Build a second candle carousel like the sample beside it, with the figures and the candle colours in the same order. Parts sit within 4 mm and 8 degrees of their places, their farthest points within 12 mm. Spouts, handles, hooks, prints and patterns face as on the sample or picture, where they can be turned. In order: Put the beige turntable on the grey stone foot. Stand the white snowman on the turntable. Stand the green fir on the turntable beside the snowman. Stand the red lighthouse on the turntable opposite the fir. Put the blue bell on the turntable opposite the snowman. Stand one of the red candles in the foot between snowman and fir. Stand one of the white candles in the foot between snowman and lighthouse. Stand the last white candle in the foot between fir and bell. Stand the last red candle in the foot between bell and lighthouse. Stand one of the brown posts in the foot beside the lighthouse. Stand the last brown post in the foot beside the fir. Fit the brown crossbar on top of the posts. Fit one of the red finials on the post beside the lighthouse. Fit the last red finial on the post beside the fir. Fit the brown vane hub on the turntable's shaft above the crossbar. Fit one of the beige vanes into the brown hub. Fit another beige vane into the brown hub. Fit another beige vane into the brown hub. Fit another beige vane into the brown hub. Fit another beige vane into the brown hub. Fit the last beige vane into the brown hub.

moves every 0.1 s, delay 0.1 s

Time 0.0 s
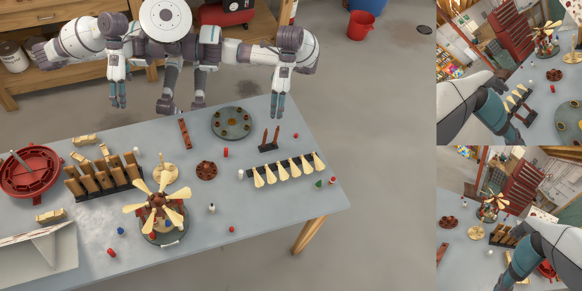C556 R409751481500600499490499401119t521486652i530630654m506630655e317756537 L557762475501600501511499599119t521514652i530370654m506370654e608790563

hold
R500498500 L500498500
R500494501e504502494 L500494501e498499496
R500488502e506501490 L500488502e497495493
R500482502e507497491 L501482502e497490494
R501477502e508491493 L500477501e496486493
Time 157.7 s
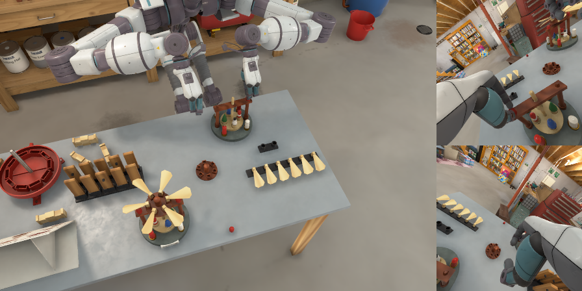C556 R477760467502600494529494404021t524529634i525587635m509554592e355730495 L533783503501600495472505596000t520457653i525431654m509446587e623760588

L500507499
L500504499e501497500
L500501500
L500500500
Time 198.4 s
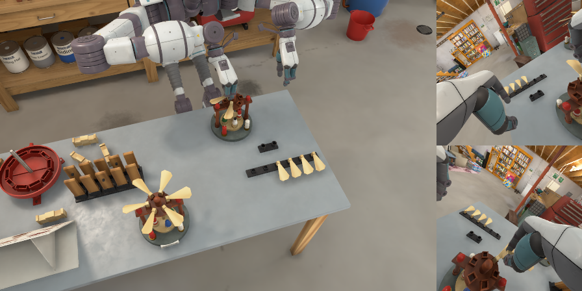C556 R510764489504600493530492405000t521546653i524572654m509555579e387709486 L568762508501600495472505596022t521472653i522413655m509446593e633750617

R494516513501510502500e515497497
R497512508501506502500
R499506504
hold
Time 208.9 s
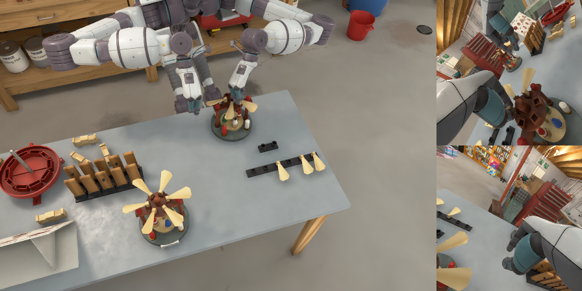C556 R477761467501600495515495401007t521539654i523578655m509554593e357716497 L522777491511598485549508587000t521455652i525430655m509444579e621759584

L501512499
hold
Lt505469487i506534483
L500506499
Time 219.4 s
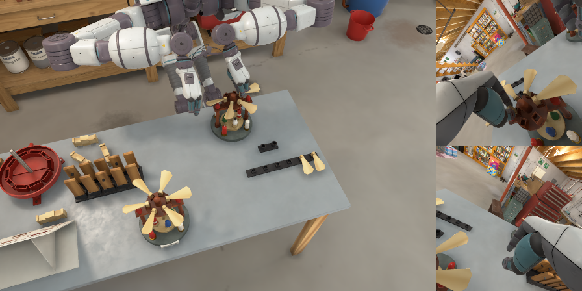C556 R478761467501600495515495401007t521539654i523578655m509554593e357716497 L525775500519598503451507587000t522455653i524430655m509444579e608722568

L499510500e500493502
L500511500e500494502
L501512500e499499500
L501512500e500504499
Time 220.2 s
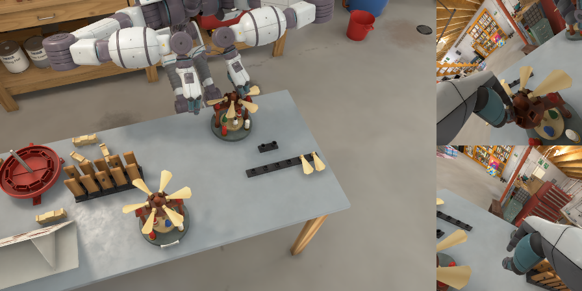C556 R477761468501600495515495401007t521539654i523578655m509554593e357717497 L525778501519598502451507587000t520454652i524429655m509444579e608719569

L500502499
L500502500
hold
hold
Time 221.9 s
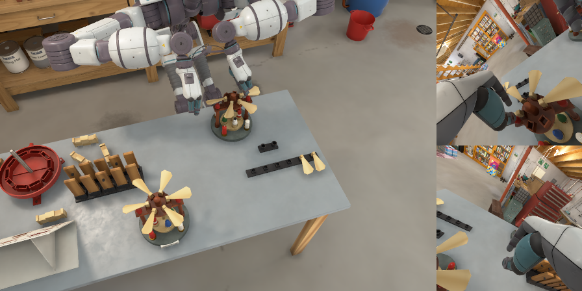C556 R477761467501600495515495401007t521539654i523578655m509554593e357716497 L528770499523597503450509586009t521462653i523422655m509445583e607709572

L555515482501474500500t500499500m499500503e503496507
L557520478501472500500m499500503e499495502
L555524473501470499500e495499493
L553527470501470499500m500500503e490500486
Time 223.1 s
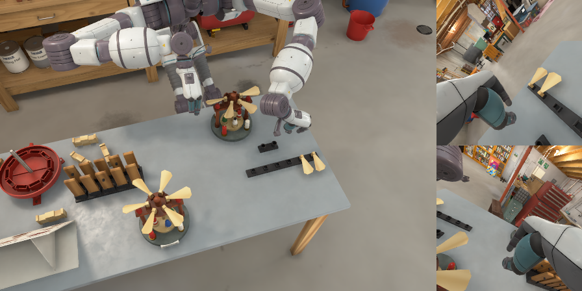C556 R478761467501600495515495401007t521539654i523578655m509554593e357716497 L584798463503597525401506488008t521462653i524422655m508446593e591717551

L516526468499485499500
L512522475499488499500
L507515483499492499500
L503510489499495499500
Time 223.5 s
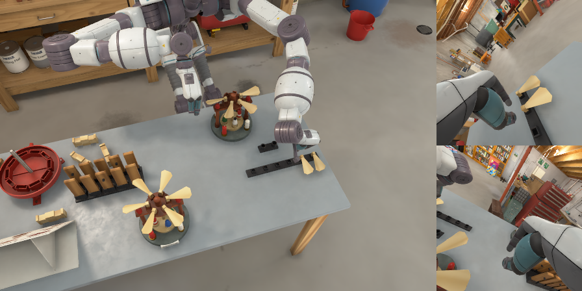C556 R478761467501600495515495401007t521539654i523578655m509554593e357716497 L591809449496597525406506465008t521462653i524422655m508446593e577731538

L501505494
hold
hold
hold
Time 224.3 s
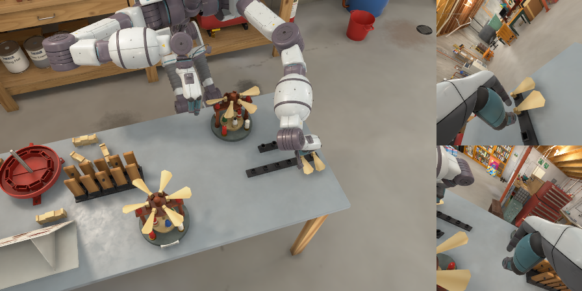C556 R477761467501600495515495401007t521539654i523578655m509554593e357716497 L592812446496597524408506461010t521463653i523421655m508445593e573736535

L501513500499500498500i500499500
L500512499
L500509499
L500505500
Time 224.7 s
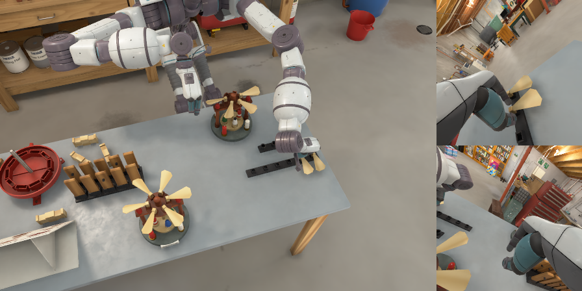C556 R478761467501600495515495401007t521539654i523578655m509554593e357716497 L592817446498597523408508461012t521464653i523419655m508445593e573738535

L500503500
hold
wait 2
L500501500t500496500i500504500
Lt500494500i500505500
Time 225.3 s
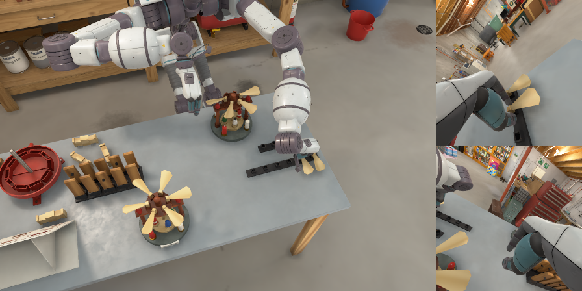C556 R477761467501600495515495401007t521539654i523578655m509554593e357716497 L592818446498597523408508461012t521464653i523419655m508445593e573739534

Li501506500
Lt500495500i501506500
Lt500495500i501506500
Li501506500
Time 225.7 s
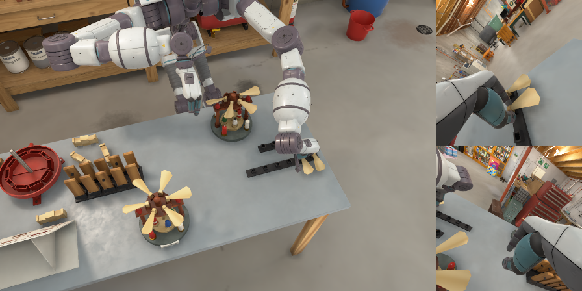C556 R478761467501600495515495401007t521539654i523578655m509554593e357716497 L592818446498597523408507461003t521459653i524425655m508445593e573739534

Lt500499500i500502500
Lt501492497i501509497m500500498
Lt502484494i503516493m500501496
L500499500t502479492i504521491e499495501
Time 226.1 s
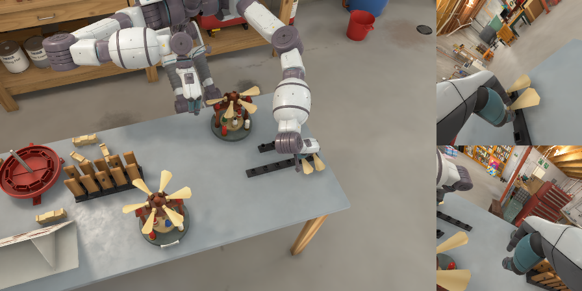C556 R478761467501600495515495401007t521539654i523578655m509554593e357716497 L592818446498597523408508461000t521457654i524428656m508445593e573739534

L500490500m500500496
L498479501499502500500m500500496
L492471505499507500500m500500496
L484469511500514500500m500500496
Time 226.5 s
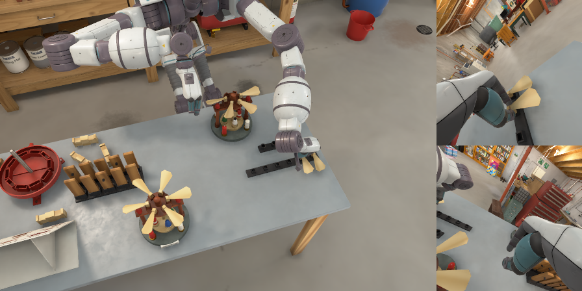C556 R478761467501600495515495401007t521539654i523578655m509554593e357717497 L592814446499597523408507462000t521455653i525429655m508446587e574736535

L474467517500522501500e525456526
L467465521500528501500t503481493m500500496
L463463524499531501500
L462463525499532501500m500500496
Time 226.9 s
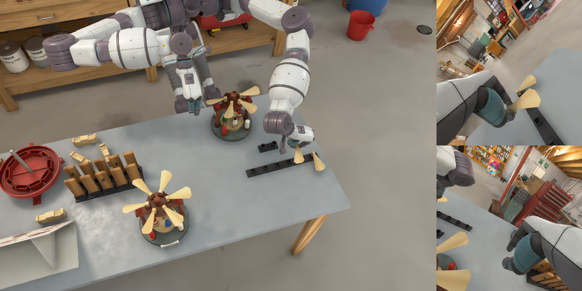C556 R478761467501600495515495401007t521539654i523578655m509554593e357717497 L583802452505597522401508489000t521455652i525429655m508446583e583720544

L462464526500532501500e521462534
L463464526500532501500m500499498e518464534
L463463525500532501500e517468534
L463464525500532502500e518474535
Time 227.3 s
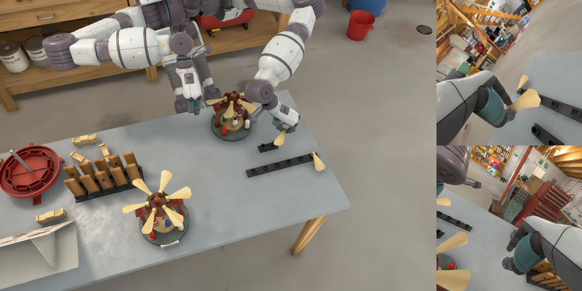C556 R478761467501600495515495401007t521539654i523578655m509554593e357716497 L568787462514598517406508533000t521455652i525429655m508446579e592704558

L463464525500532502500e522487534
L464464526500532502500e526500532
L465465526500533501500e528509530
L465467525500533502500e526511528
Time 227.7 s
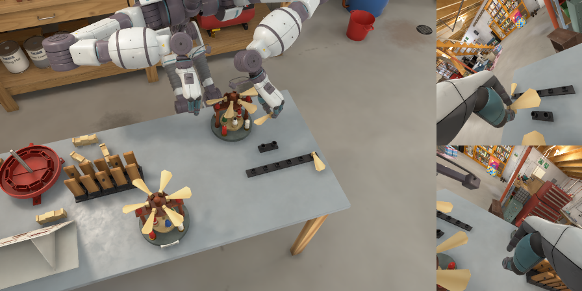C556 R477761467501600495515495401007t521539654i523578655m509554593e357717497 L553773473519598510430507571000t521455652i525429655m508445579e600697571

L465476526501532502500t504481493m500499500
L465485525501532502500
L464492525501532502500
L465496525500532502500e515509520
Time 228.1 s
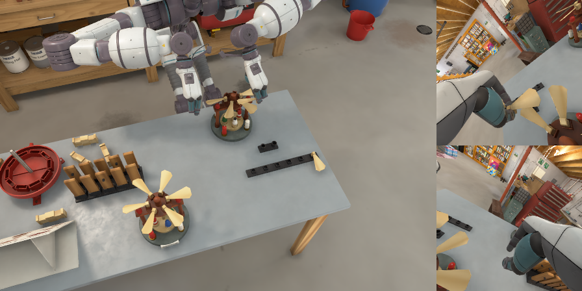C556 R478761467501600495515495401007t521539654i523578655m509554593e357716497 L539763483521598501469506595000t522455652i525429655m508444579e609700582

L465497525500533502500e513509518
L465498524500533502500e513509517
L467498523501530502500
L470500521501528502500
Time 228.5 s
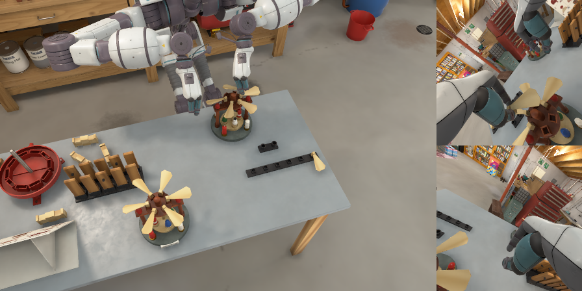C556 R478761467501600495515495401007t521539654i523578655m509554593e357716497 L524761493519598492514505599000t522455652i525429655m508444579e614703589

L474506517501524502500
L479512513501520502500
L484519510501515502500
L488522507501511502500e504514498
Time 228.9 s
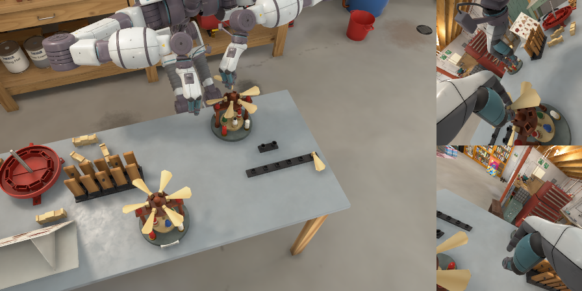C556 R477761467501600495515495401007t521539654i523578655m509554593e357716497 L513763501514598487547504588000t522455652i525429655m508444579e617708591

L492519505501507501500
L496513503501505501500t504481493
L498506501
hold
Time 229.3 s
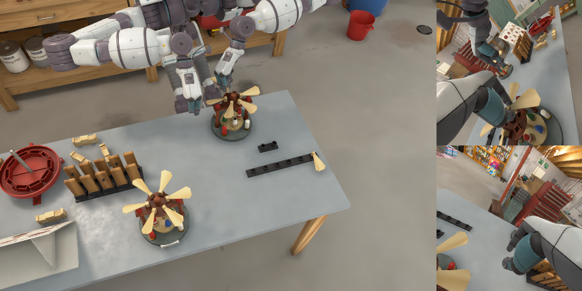C556 R477761467501600495515495401007t521539654i523578655m509554593e357717497 L509770503512598487557504582000t522455652i525429655m508444579e618712590

hold
hold
hold
L501504501499497498500t506472489i505529487
L502507501498494498500t506469487i505532485
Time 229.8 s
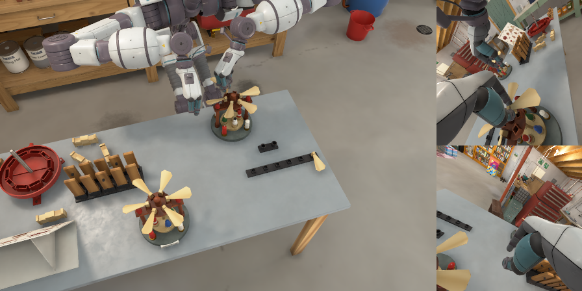C556 R477761467501600495515495401007t521539654i523578655m509554593e357717497 L509771503511599487557504582000t522455652i525429655m508444579e619713590

L501507501498495498500t506468486
L500505501
L500505500i506532485
L501506500
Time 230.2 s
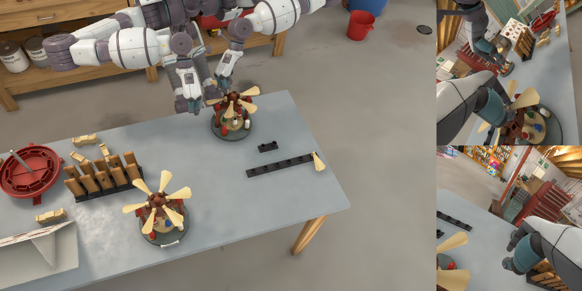C556 R477761467501600495515495401007t521539654i523578655m509554593e357717497 L510773504514598486553505585000t522455652i524429655m508444579e618713589

L500508500
L500509500
L500510500
L501510500e501502500
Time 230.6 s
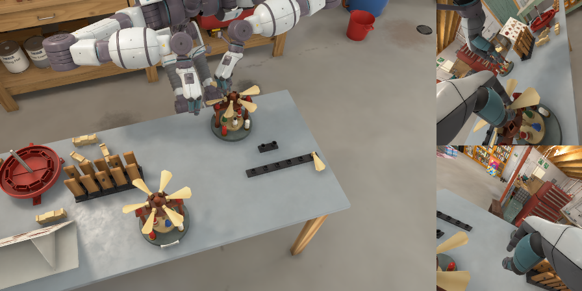C556 R477761467501600495515495401007t521539654i523578655m509554593e357717497 L510776504514598486553505585000t522454652i525429655m508444579e618715588

L502512499
L502512499
L501510499
hold
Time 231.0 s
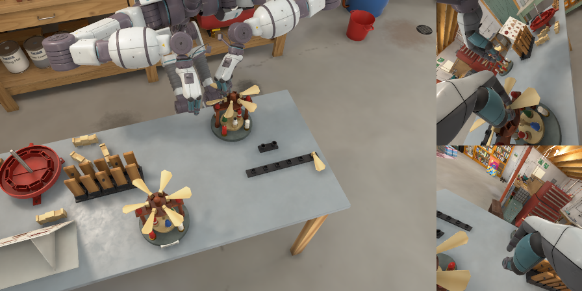C556 R477761467501600495515495401007t521539654i523578655m509554593e357717497 L510779504514598485553505585000t522454652i525429655m508444579e618716588

L501504499
L501501499
L501501499
L501501500
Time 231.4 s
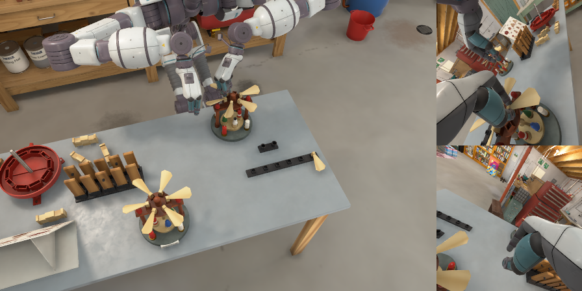C556 R477761467501600495515495401007t521539654i523578655m509554593e357717497 L510778504514598485553505585000t522454652i525429655m508444579e618716588

hold
hold
hold
L500501500501501500500t505476491i504526489
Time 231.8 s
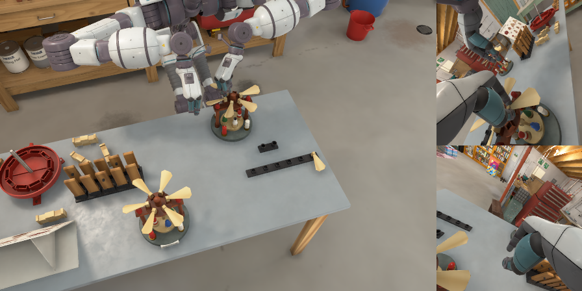C556 R477761467501600495515495401007t521539654i523578655m509554593e357717497 L510778504514598486553505585000t522454652i525429655m508444579e618716588

L501501500502502499500t502492498i501509497
Lt500501500i500499500
hold
L500501500501500500500i500499500
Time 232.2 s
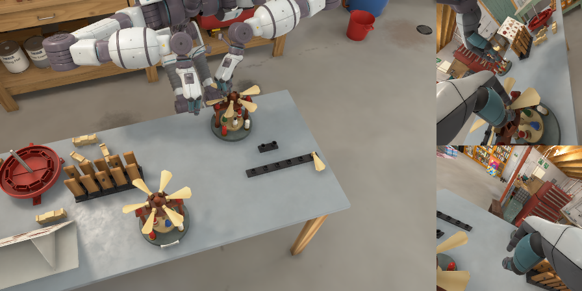C556 R477761467501600495515495401007t521539654i523578655m509554593e357717497 L510778504515598487554503584000t522456653i525427655m508444579e618715588

L500499499t500501500
L501487499t500503500i500498500
L502476499500498500500t500505500i499496499m500501503e498486505
L509470496500493500500t500505500i499495499m500501504e497482507
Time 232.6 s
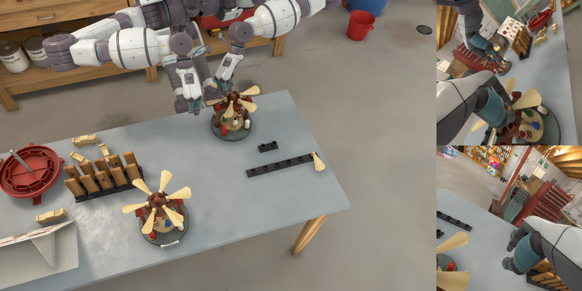C556 R478761467501600495515495401007t521539654i523578655m509554593e357717497 L510776503514598488554503584003t522458653i525426655m508444579e618715588

L516474491500487500500i499497500m500501509e496482506
L527483484500479499500t499501500m500500505
L536493479500472499500m500500503
L541499475499468499500t500500501m500500503
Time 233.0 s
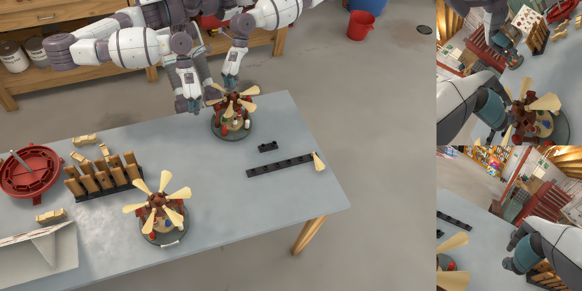C556 R477761467501600495515495401007t521539654i523578655m509554593e357716497 L518767499517598491535502594008t521462653i524422655m509445586e617708590

L543503474499467499500e493491493
L543504475500466498500
L543506475500466498500m500500503
L543513474500466498500e489498481
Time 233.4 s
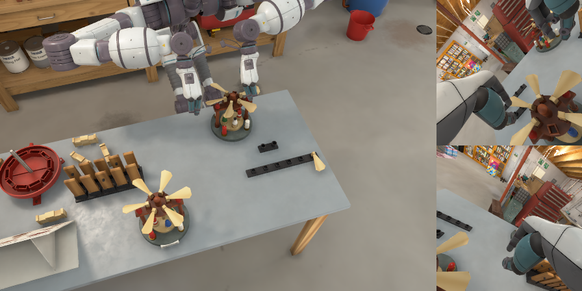C556 R478761467501600495515495401007t521539654i523578655m509554593e357716497 L536767490520598500489503599008t521462654i524422655m509445589e615705588

L544523474500466498500m500500503e488502477
L544528474500466498500m500500502e488506475
L544530474500467497500e487510472
L545531474500467497500e486512471
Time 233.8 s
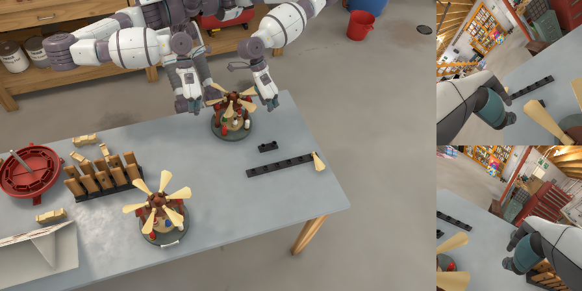C556 R478761467501600495515495401007t521539654i523578655m509554593e357716497 L553775479519598509445503583008t521462654i524422655m509446592e611706580

L545530474500466498500e486514471
L544531474500466498500
L545531474500466498500
L545531474500466498500
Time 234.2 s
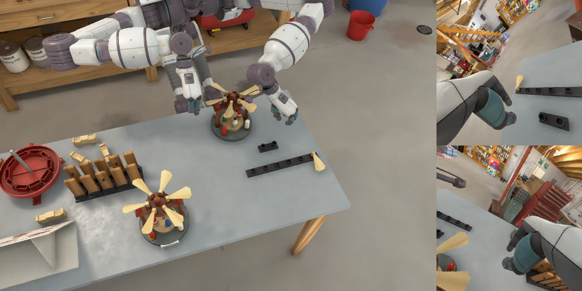C556 R477761467501600495515495401007t521539654i523578655m509554593e357716497 L571787469515597517413504549008t521462654i524422655m509446593e605712569

L546531475500466499500e481525468
L545532476500467499500e479526468
L545531476501468498500e476528468
L541528478501470498500e474531468
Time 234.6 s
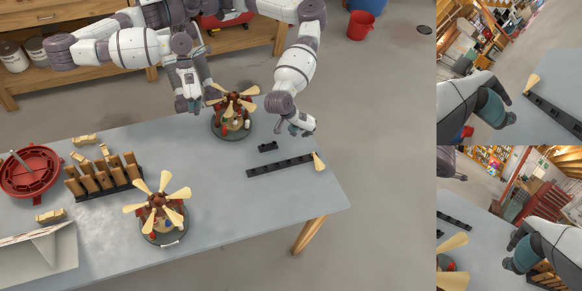C556 R478761467501600495515495401007t521539654i523578655m509554593e357716497 L589799460505597522400505504008t521462654i524422655m509446593e598722557

L536525480500473499500e474528472
L529522485500478499500
L523517488500483498500
L516513492500489498500
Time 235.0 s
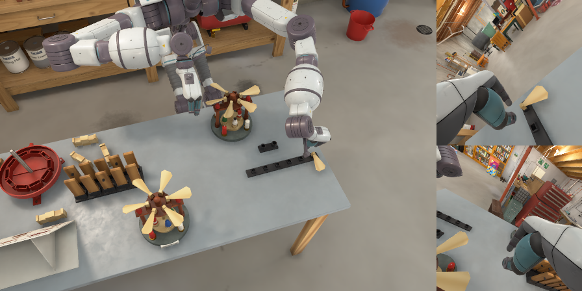C556 R478761467501600495515495401007t521539654i523578655m509554593e357717497 L602807452498597524405505469008t521462654i524422655m509446593e588734545

L510509495499493499500
hold
L501502499
L500501500
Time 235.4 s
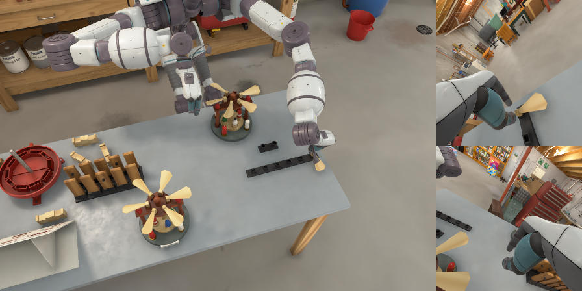C556 R478761467501600495515495401007t521539654i523578655m509554593e357717497 L606810450496597523408506461008t521462654i524422655m509446593e583739541

hold
hold
hold
L499504499t500503500i499497500
L499508499
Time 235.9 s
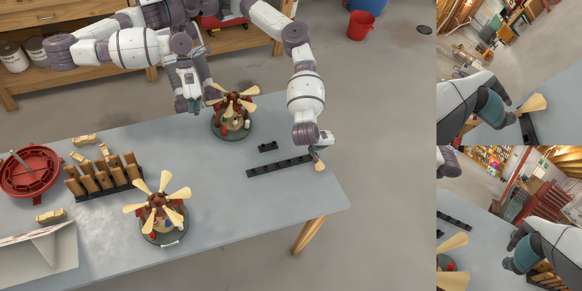C556 R477761467501600495515495401007t521539654i523578655m509554593e357717497 L606810450497597523408506461008t521462654i524422655m509446593e583739541

L499513499
L500514499
L499513499
L499511500
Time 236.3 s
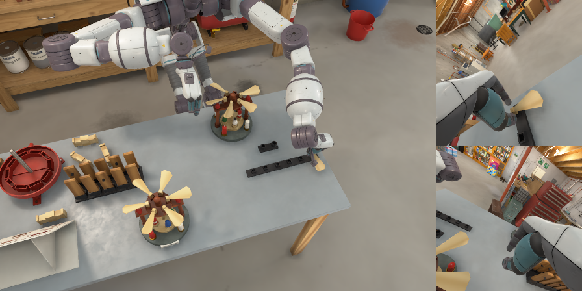C556 R478761467501600495515495401007t521539654i523578655m509554593e357717497 L606815450497597523408506461012t521465654i523419655m509446593e583742540

L500507500
hold
L500500500
hold
L500500500
hold
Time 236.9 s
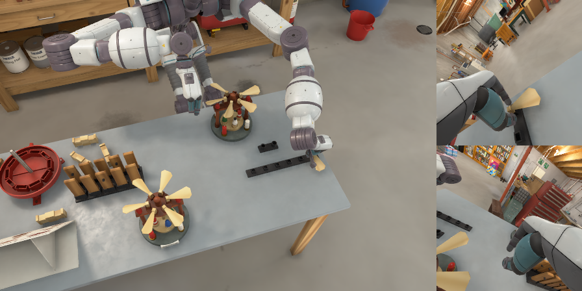C556 R477761467501600495515495401007t521539654i523578655m509554593e357717497 L606818450497597523408506461012t521465654i523419655m509446593e582744540

hold
L500501500t500495500i500504500
Lt500493500i501506500
L500501500
Lt500494500i501506500
Lt500495500i501505500
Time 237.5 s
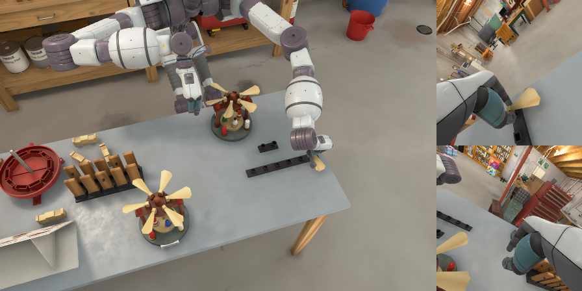C556 R478761467501600495515495401007t521539654i523578655m509554593e357717497 L606818450497597523408506461004t521459654i524424655m509446593e582744540

Lt500495500i500505500
Lt500496499i500504499
Lt501489496i502511496m500500497
Lt502481493i503519493m500501496
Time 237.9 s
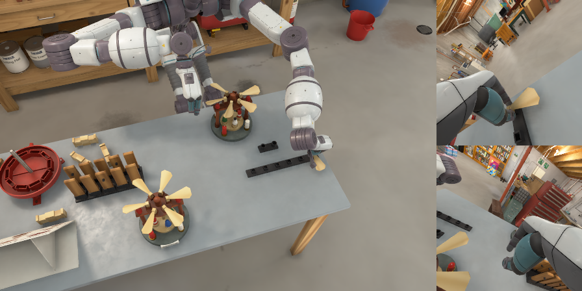C556 R477761467501600495515495401007t521539654i523578655m509554593e357717497 L606818450497597523408506461000t521456654i524427656m509446593e582744540

Lt503479492i504521492
Lt502479492m500500496
Li504521492m500500496
Lm500500496
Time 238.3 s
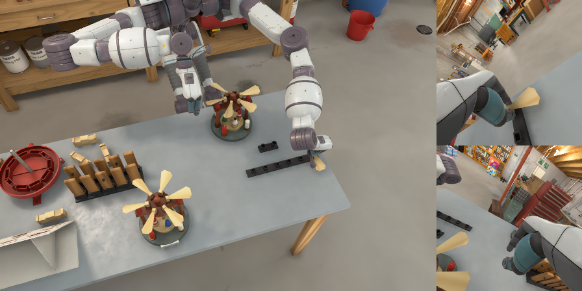C556 R477761467501600495515495401007t521539654i523578655m509554593e357717497 L606818450497597523408506461000t521454653i525428655m509446588e582744540

Lm500500496
hold
L500494500m500500496
L499484500
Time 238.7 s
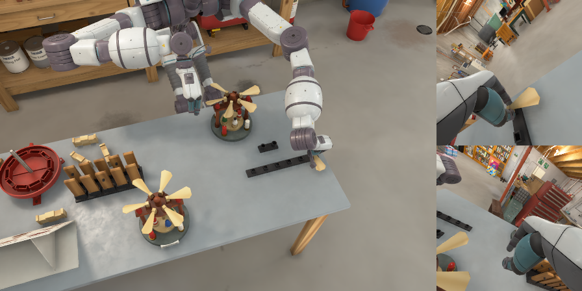C556 R477761467501600495515495401007t521539654i523578655m509554593e357717497 L606818450497597523408506461000t521454653i526428655m509446583e582744540

L495474502500505500500m500499497e508480507
L489472506500512500500e517472516
L482471511500520500500t504480493m500499498e526467525
L476472515500527500500e531467531
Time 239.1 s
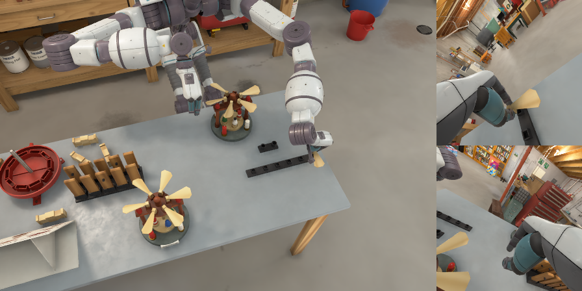C556 R478761467501600495515495401007t521539654i523578655m509554593e357716497 L604810451499597523405506468000t521454653i526428655m509445580e586737543

L472471517500532501500e531466534
L470471518500534501500e529467536
L469471519500534501500e526471535
L469472519500534501500e524474536
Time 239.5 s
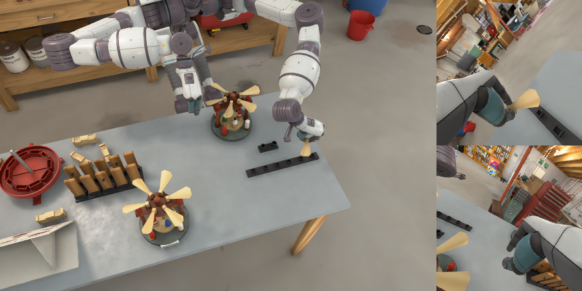C556 R478761467501600495515495401007t521539654i523578655m509554593e357716497 L594799457509597522401507509000t521454653i526428655m509445579e598723555

L470470519500534501500e523478536
L470471519500535501500e522480537
L470471519500535502500e521482538
L471471519500534502500
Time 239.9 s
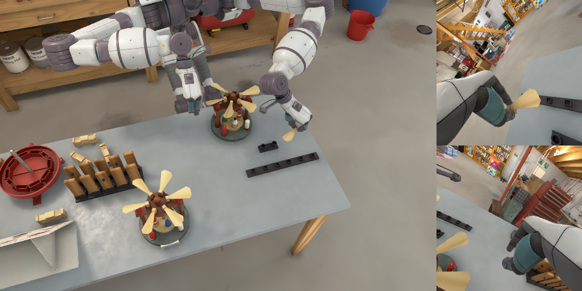C556 R477761467501600495515495401007t521539654i523578655m509554593e357716497 L582787465518597516416506555000t521454653i526428655m509445579e607714570

L471471519500534502500
L471470519500534501500e519494537
L472472519500534501500t505480493m500499500e516494535
L472473519500534502500e516497535
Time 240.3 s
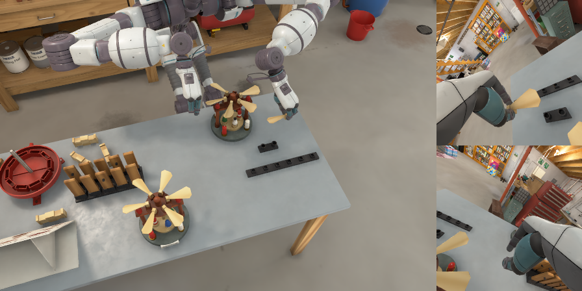C556 R477761467501600495515495401007t521539654i523578655m509554593e357716497 L570776473523597507451505587000t521454653i526428655m509445579e614709584

L472478519501535502500e515502532
L472486519501535502500e514507528
L473494518500535502500e513511525
L473496518500534502500e512512522
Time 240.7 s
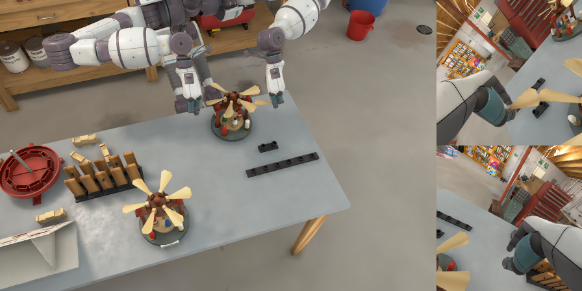C556 R477761467501600495515495401007t521539654i523578655m509554593e357717497 L558767480523597497498504600000t522454653i526428655m509444579e620709597

L473497518501534502500e511513518
L473496518501534502500e508512513
L473497518501535502500
L473497518501535502500
